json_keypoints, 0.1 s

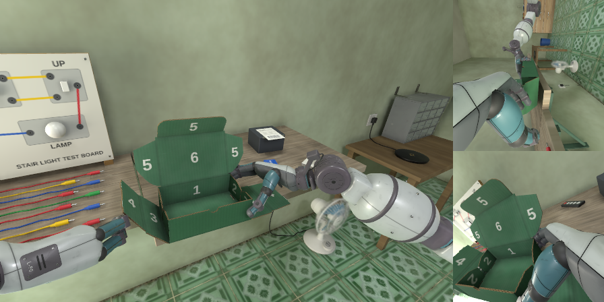R 881 -92 860, 0 89 -46, 100 -1 0, 119, tips 19 -15 149, 31 134 148, 8 133 153. L 852 249 886, 81 -24 -53, 16 97 -19, 56, tips 21 -20 153, 30 -96 155, 6 -96 154. Base. Camera 454 161 1250, 79 -40 -46, -44 -90 2
{"right": {"points": [880.2, -198.7, 915.1, 811.3, -91.5, 860.5, 950.3, -92.3, 860.3], "thumb": [19.4, -15.3, 149.4], "index": [30.5, 133.8, 147.8], "middle": [7.9, 133.2, 153.4]}, "left": {"points": [755.0, 277.3, 950.2, 858.5, 285.6, 879.2, 846.3, 212.0, 893.3], "thumb": [21.4, -19.6, 153.4], "index": [29.6, -95.9, 154.8], "middle": [5.7, -96.0, 154.4]}, "base": [0.0, 0.0, 0.000]}

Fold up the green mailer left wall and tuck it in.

{"right": {"points": [880.8, -198.3, 914.7, 814.0, -91.8, 859.5, 947.4, -91.9, 859.0], "thumb": [15.6, -6.0, 150.4], "index": [30.4, 127.8, 149.8], "middle": [7.1, 116.3, 154.9]}, "left": {"points": [774.7, 267.0, 981.2, 866.6, 262.4, 895.3, 850.6, 191.0, 915.6], "thumb": [21.5, -19.5, 153.4], "index": [29.6, -95.1, 155.0], "middle": [5.9, -96.3, 154.4]}}
